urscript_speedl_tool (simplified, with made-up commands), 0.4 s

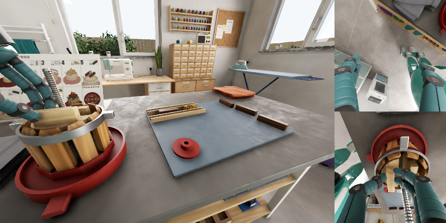R -248 91 191, 30 95 5, -28 4 96, 12, tips 0 -15 145, 12 15 146, -12 15 146. L -402 -110 -232, 0 100 0, 74 0 67, 126, tips 0 75 145, 12 -74 147, -12 -74 147. Base. Head -42 26. Camera 1071, 0 44 90, 100 0 0

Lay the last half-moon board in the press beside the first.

right: speedl(in_tool([0.012, 0.002, 0.039, 0.00, 0.00, 0.00]), a=5)
right: rq_move(255)
right: set_thumb([0.000, 0.000, 0.000])
right: set_index([0.000, 0.000, 0.000])
right: set_middle([0.000, -0.003, -0.002])
left: speedl(in_tool([0.000, 0.000, 0.000, 0.00, 0.00, 0.00]), a=5)
left: rq_move(0)
left: set_thumb([0.000, 0.000, 0.000])
left: set_index([0.000, 0.000, 0.000])
left: set_middle([0.000, 0.000, 0.000])
set_base([0.000, 0.000, 0.000])
set_head([0.00, 0.00])
